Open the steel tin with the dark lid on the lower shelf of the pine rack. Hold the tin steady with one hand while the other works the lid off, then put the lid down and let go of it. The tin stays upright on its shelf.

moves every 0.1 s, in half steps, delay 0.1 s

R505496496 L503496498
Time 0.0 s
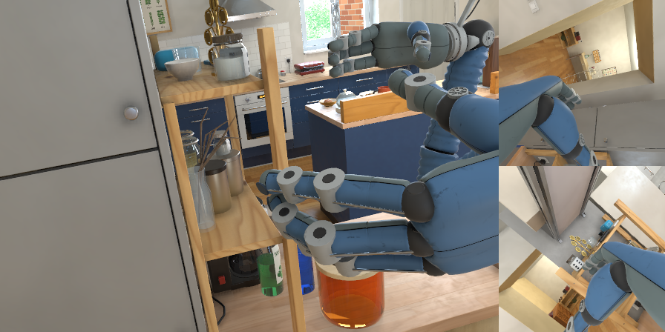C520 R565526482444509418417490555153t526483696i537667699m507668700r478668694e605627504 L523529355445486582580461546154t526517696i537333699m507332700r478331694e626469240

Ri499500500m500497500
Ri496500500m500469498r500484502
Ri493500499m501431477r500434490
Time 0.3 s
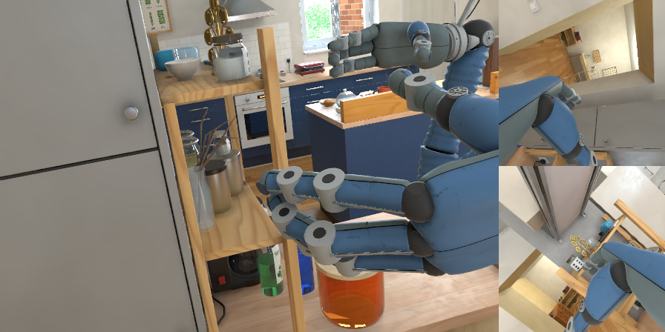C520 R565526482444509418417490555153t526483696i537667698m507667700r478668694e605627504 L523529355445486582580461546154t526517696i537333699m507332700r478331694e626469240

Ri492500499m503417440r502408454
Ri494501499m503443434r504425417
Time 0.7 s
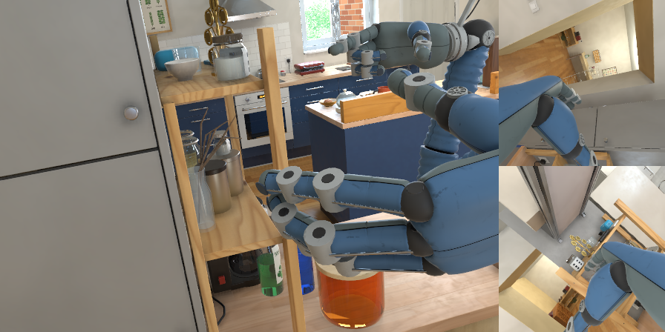C520 R565526482444509418417490555113t526483696i528667697m510575642r480570643e605627504 L523529355445486582580461546154t526517696i537333699m507332700r478331694e626469240

Rm501499490r500500490
Rt500501500i500499500 Lt500499500i500501500m500501500r500501500
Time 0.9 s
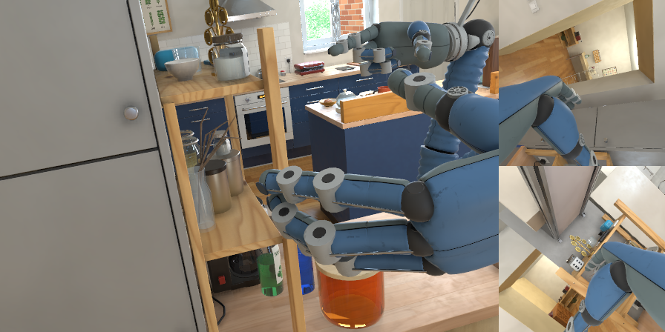C520 R565526482444509418417490555110t527482696i527668697m510570627r482564609e605627504 L523529355445486582580461546154t526517696i537333699m507332700r478331694e626469240

R489496509502504499500t500509502i500491503e524508504 L504498502504500495500t500491502i500509501m500509500r500509500
R466492521505512496500t500515502i500487502m500500499e560510522 L507498509510498487500t500488501i500513501m500512500r500512500
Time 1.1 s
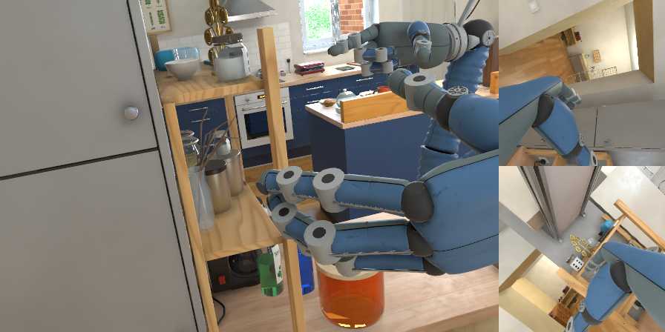C520 R565526482444509418417490555110t527482696i527667697m511570622r482564607e605627504 L523529355445486582580461546154t526517696i537333699m507332700r478331694e626469240

R440490537507520492500t500513501i500483501e590504541 L509498518517498479500t500485501i500513500m500512500r500512500
R424488549508528491500e577492547 L510496525520496474500t500488500i500512500m500512500r500512500
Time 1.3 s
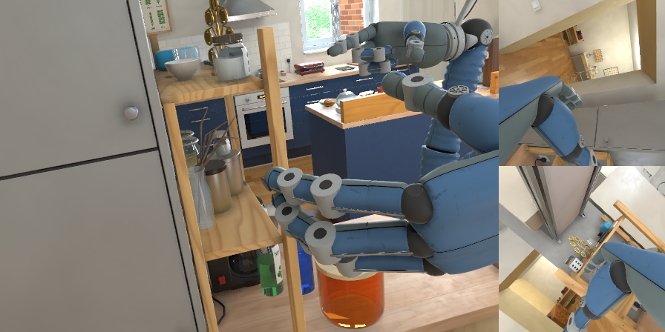C520 R563526483442510419418490557098t526490698i527658700m511570620r482564606e608628506 L522529355445486582578458546141t527509698i537343700m507341700r478340694e626468240

R412488556508532491500t500503500i499489500 L506498528522496470500t500488500i500512500m500512500r500512500
R406486558508536491500i499488500 L505496529523496467500t500495500i500506500m500511500r500511500
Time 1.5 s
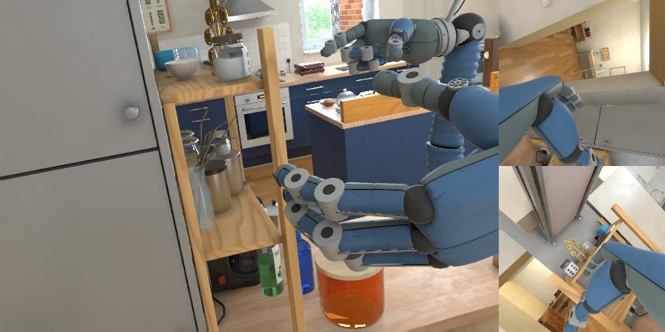C520 R556525488438515423422491562085t526498700i527648699m511570620r482564606e616626511 L523529358443485580574449543124t527499698i537351700m507348699r478348694e627467242

R402486556510540490500t500504498i500494500 L505498526523498467500t500495500i500504500m500505500r500505500
R402486556509544488500t500510500i500495500 L506496528523498467500t500499500m500499500r500503500
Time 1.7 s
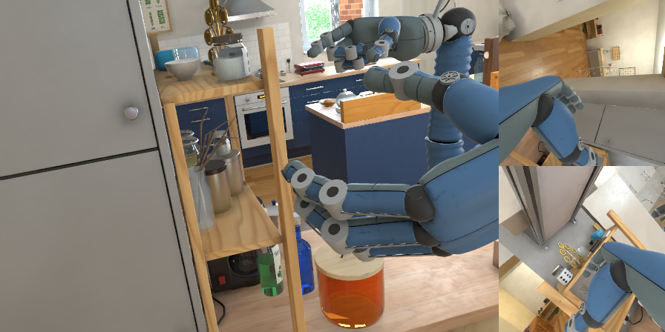C520 R547525493432519430427492568081t527499698i526640700m511570620r482564606e619623515 L523529360440485578568439541111t527494698i537358700m507356699r478356694e628465244

R409486553507546489500t500512500 L509496528523498467500t500493500i500505500m500501500
R421486548504546492500t500501500i500497500 L510496530524498466500t500499500i500501500m500501500
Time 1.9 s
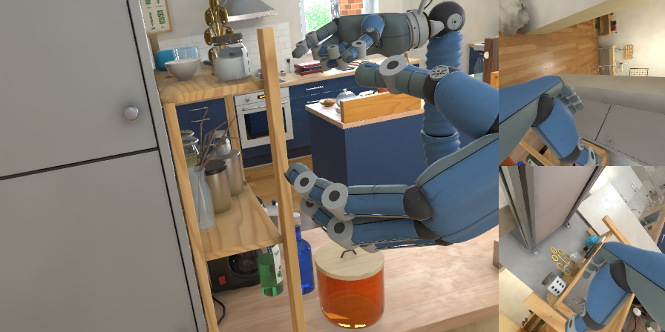C520 R537524499425525438435492576074t527504698i526638700m511570620r482564606e620619520 L523530363438486577561429536109t527492698i537359700m507357699r478357694e629464245

R432488543502548493500t500507500i501490500m500500497r500501498 L510496530524498466500t500494500i500504500m500504500
R443492537501548492500t500504500i501500500m499500500r500501500 L508496529524498466500t500501500i500499500m500502500
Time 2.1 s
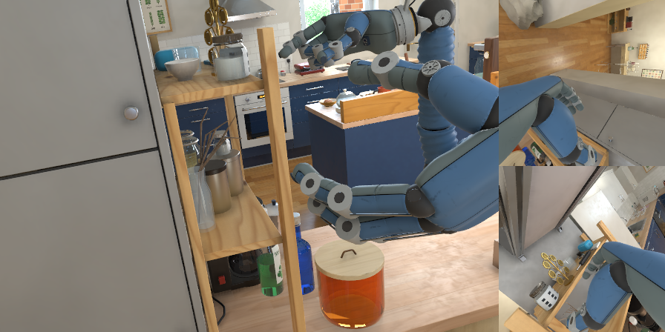C520 R528524504419529449445493583068t527509698i526636700m511570620r482564606e621614524 L523530366435487575552421531104t527489698i537361700m507358700r478358694e630462247

R452492530498548491500i500503500m500500501r500500501 L508496529523498467500
R460494523497548492500t500502500e516408556 L506496528525498468500
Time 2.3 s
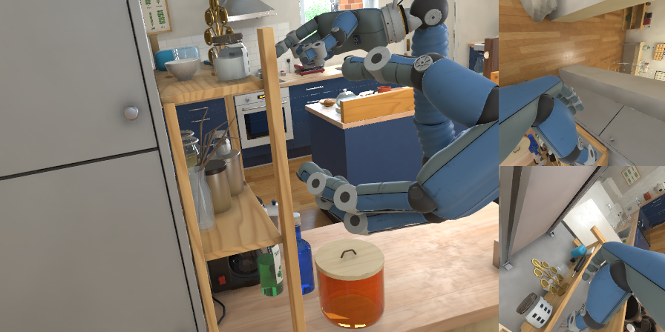C520 R522524509414531461457494590062t527512698i527631700m511570618r481565605e621608528 L524530369433488573543413525101t527488698i537362700m507360700r478358694e631460248

R468494520497546492500e522390561 L508494529525498468500i500499500
R471494518498544494500e521372560 L506496528525498468500
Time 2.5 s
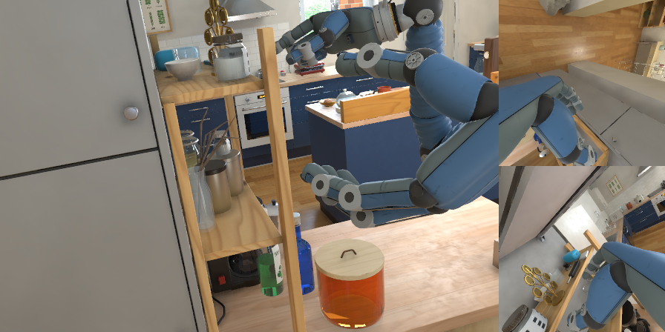C520 R518524512410533473470496595064t527513698i527635700m511570620r482565606e621601532 L524530371431489572533408518104t527490698i537361700m507360700r478358694e632459250

R474492515498540494500e512368554 L508496529523498467500
R477492513496534495500e505374542 L508498529523498467500
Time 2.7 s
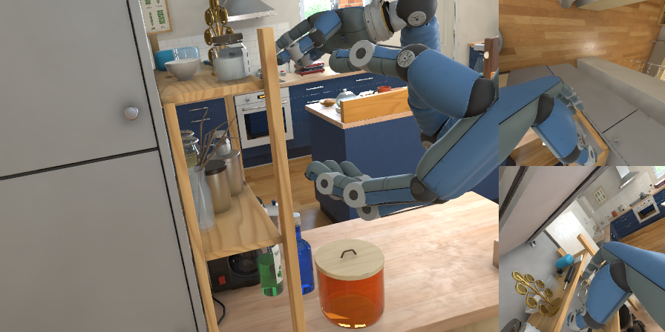C520 R515524515407535485483498599063t527514698i527636700m511570620r481564607e624590538 L524530374429491570523403511104t527490698i537360700m507360700r478358694e633457252

R483494508498524494500e499400528 L506494528522498470500
R494494505499514496500 L504494522520498477500e499486534
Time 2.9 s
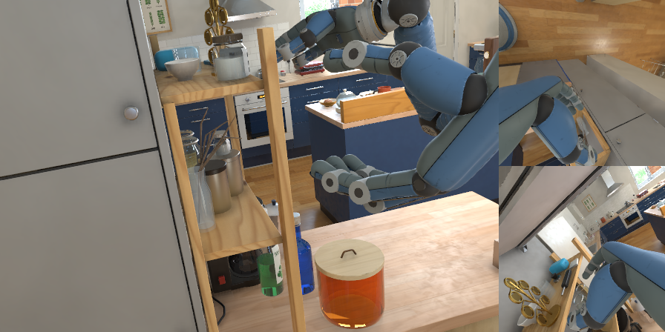C520 R512524517407536496495499600063t527514698i527636700m511570620r481564607e624579542 L524530377428493569513401504104t527490698i537360700m507360700r478358694e636455256

L504496515515498483500e487500515
L504496505e481508502
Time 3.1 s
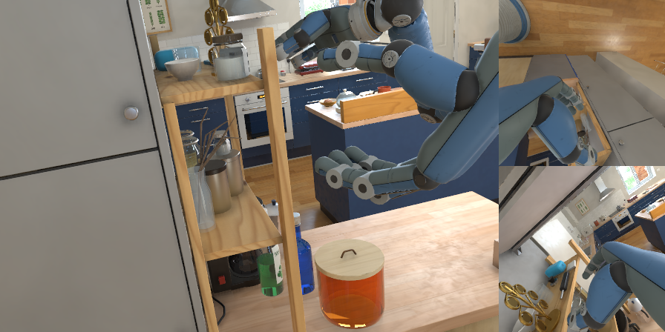C520 R511524518407537501501500600063t527514698i527636700m511570620r481564607e624572544 L524530379427495568504400497104t527490698i537360700m507360700r478358694e637452259

Le486504505
hold
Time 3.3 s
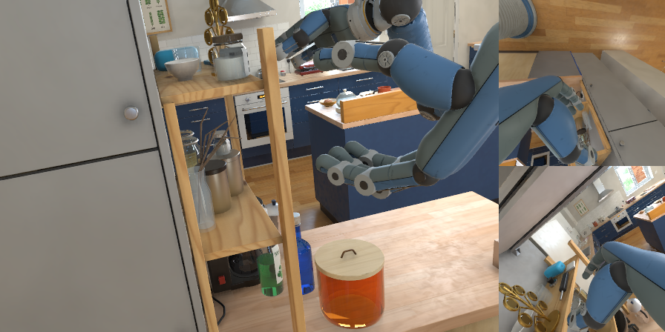C520 R511524518407537502502500600063t527514698i527636700m511570620r481564607e624571544 L524530380426495567500400493104t527490698i537360700m507360700r478358694e636453259

hold
hold
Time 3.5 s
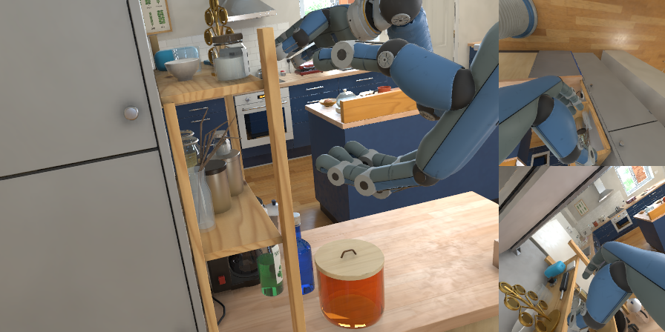C520 R511523518407538501501499600063t527514698i527636700m511570620r481564607e624571544 L524530380426495567500400493104t527490698i537360700m507360700r478358694e636453258

hold
hold
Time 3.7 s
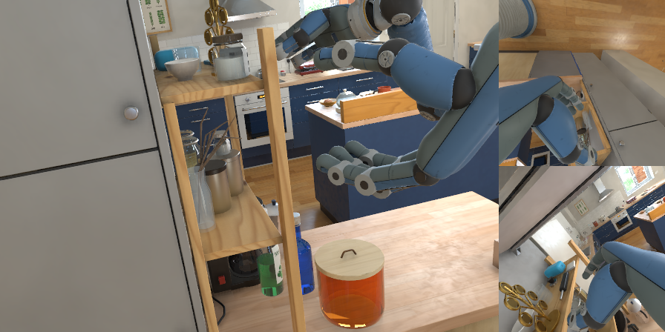C520 R511523518407538501501499600063t527514698i527636700m511570620r481564607e624571544 L524530380426495567500400493104t527490698i537360700m507360700r478358694e636453258

R506494495 L506496498
L508496497
R508492494
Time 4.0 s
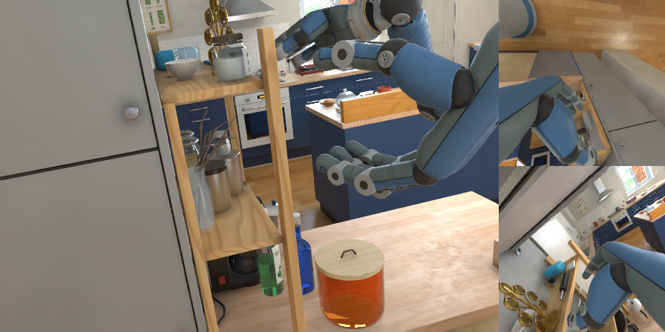C520 R511524518407538501501499600063t527514698i527636700m511570620r481564607e624571544 L524530380426495567500400493104t527490698i537360700m507360700r478358694e636453258

hold
hold
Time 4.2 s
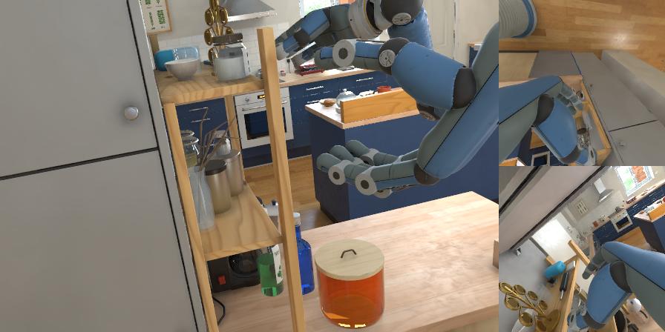C520 R511523518407538501501499600063t527514698i527636700m511570620r481564607e624571544 L524529380426495567500400493104t527490698i537360700m507360700r478358694e637453258

hold
hold
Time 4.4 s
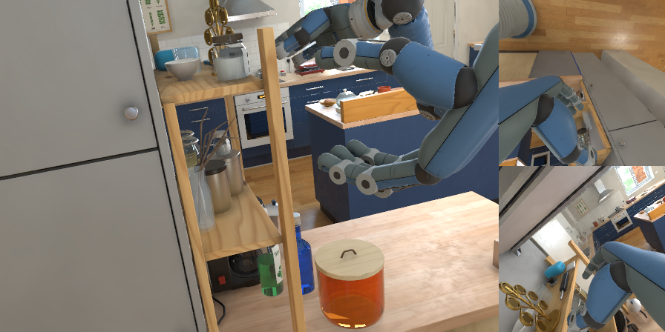C520 R511523517407538501501499600063t527514698i527636700m511570620r481564607e624571544 L525529380426495567500400493104t527490698i537360700m507360700r478358694e637453258

R503502498 L506504498
R503512498e503520500 L506514498e492516509
R503526498e503534500 L505528496e493530511
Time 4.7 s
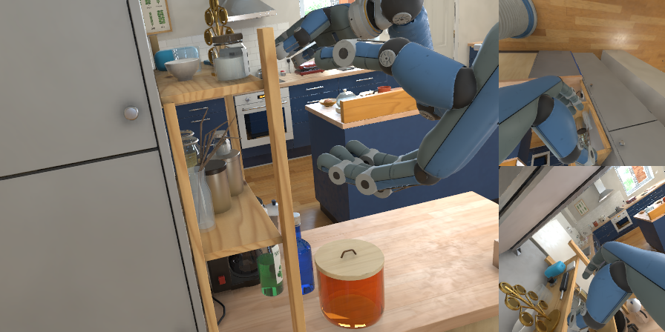C520 R511523518407538501501499600063t527514698i527636700m511570620r481564607e624571544 L524529380426495567500400494104t527490698i537360700m507360700r478358694e636453258

R503538498e500548500 L503540498e494544512
R504548499e503556500 L503550498e488554507
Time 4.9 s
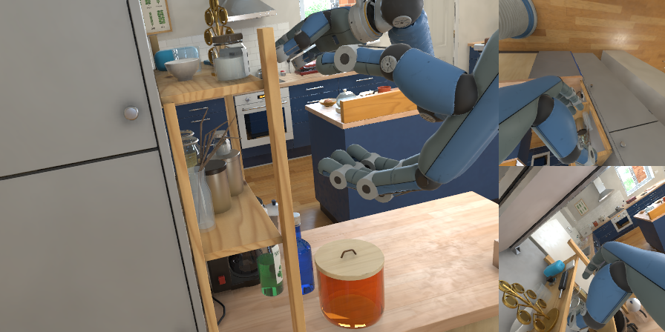C520 R511526517407538501501499600063t527514698i527636700m511570620r481564607e624573544 L525532380426495567500400494104t527490698i537360700m507360700r478358694e636455258

R503558498e506566498 L503560498e481560505
R505560496e506566498 L505562496e480560503
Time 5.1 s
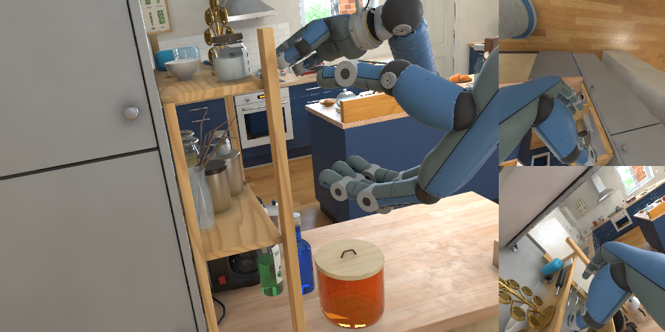C520 R511530518407538501501499600063t527514698i527636700m511570620r481564607e624577544 L525536380426495567500400494104t527490698i537360700m507360700r478358694e636459258

R505550496e504558499 L506552498e486554505
R505544496e503552500 L506546498e492550509
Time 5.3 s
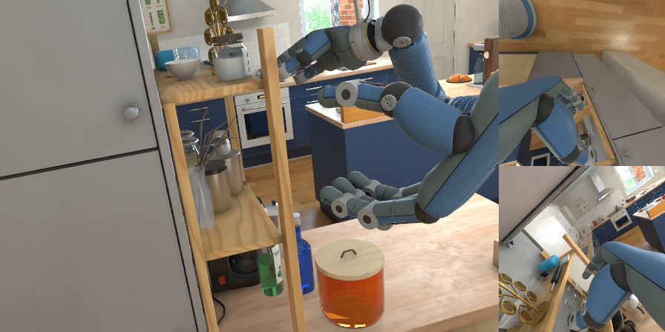C520 R511536518407538501501499600063t527514698i527636700m511570620r481564607e624583544 L524542380426495567500400494104t527490698i537360700m507360700r478358694e635465258

R505544496e503552500 L506546498e495548514
R504548499e502554499 L504550499e493550513
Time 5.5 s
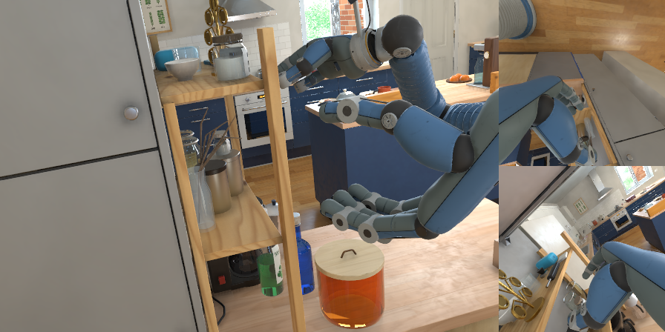C520 R511540517407538501501499600063t527514698i527636700m511570620r481564607e624588544 L525546380426495567501400493104t527490698i537360700m507360700r478358694e635470257

R504548499e502556499 L504552499e491552512
R503546498e500552500 L502548499e494550512
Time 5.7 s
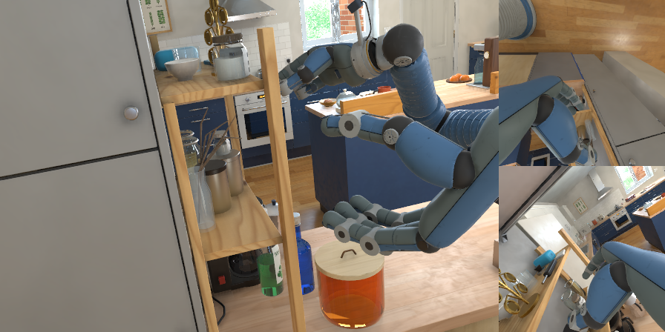C520 R511545517407538501501499600063t527514698i527636700m511570620r481564607e624592544 L525551380426495567501400493104t527490698i537360700m507360700r478358694e635474257

R503546498e500552500 L503548498e494550512
R503546498e500552500 L503548498e494550512
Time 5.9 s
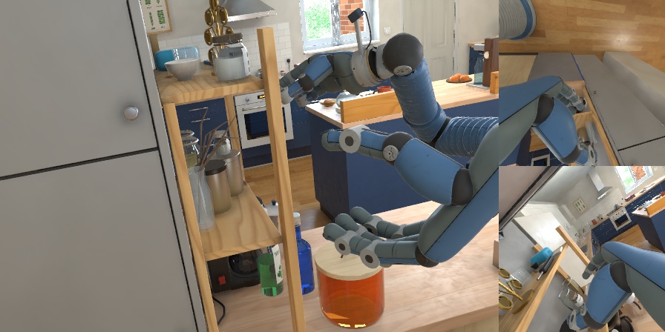C520 R511550518407538501501499600063t527514698i527636700m511570620r481564607e624597544 L525556380426495567500400493104t527490698i537360700m507360700r478358694e635479257

R503546498e502554499 L506550498e494550512
R503548498e503556500 L506552498e491552512
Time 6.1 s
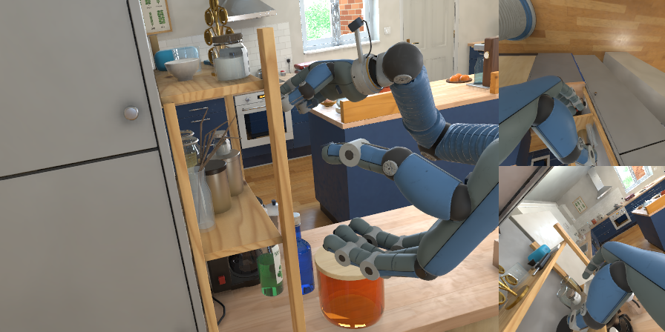C520 R511554518407538501501499600063t527514698i527636700m511570620r481564607e624601544 L524560380426495567500400493104t527490698i537360700m507360700r478358694e635483258

R503546498e503554500 L504548499e493550511
R503546498e503552500 L503548498e493550511
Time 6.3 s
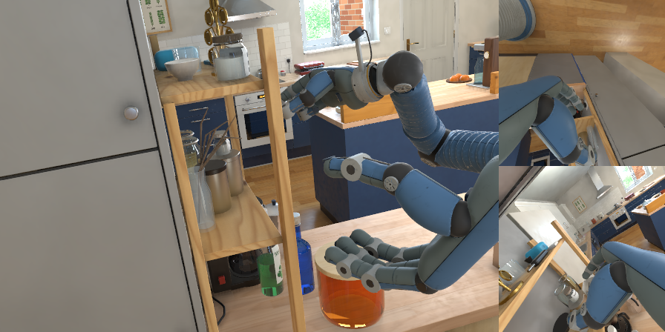C520 R511557518407538501501499600063t527514698i527636700m511570620r481564607e624606544 L525564380426495567501400493104t527490698i537360700m507360700r478358694e635488258

R505544496e502552499 L503546498e494550512
R505546496e502554499 L505548496e494550512
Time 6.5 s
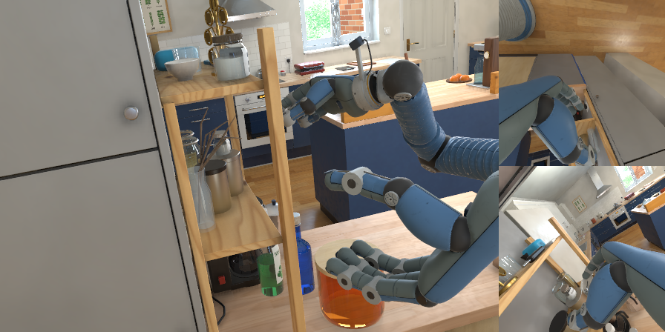C520 R511562518407538501501499600063t527514698i527636700m511570620r481564607e624610544 L525568380426495567500400493104t527490698i537360700m507360700r478358694e635492258

R505544496e500552500 L506546498e496548511
R503536498e498544501 L504538499e501544514
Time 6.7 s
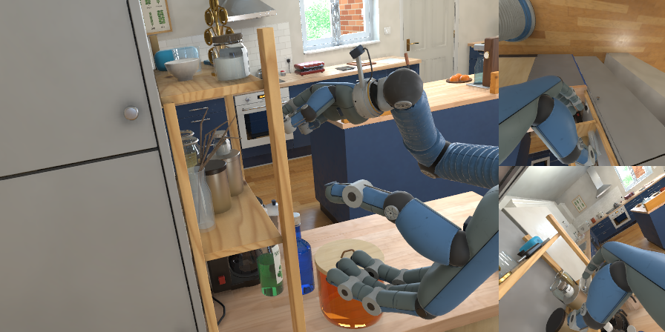C520 R511566517407538501501499600063t527514698i527636700m511570620r481564607e624615544 L525573380426495567500400493104t527490698i537360700m507360700r478358694e635497258

R503522498e498532501 L504526499e502532516
R504508499 Le501518514
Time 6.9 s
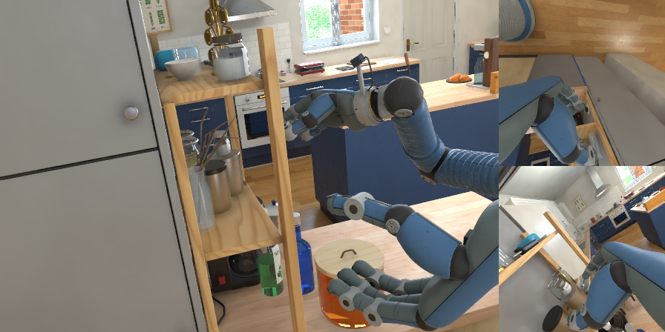C520 R511572517407538501501499600063t527514698i527636700m511570620r481564607e624619544 L525578380426495567500400493104t527490698i537360700m507360700r478358694e635501258

hold
hold
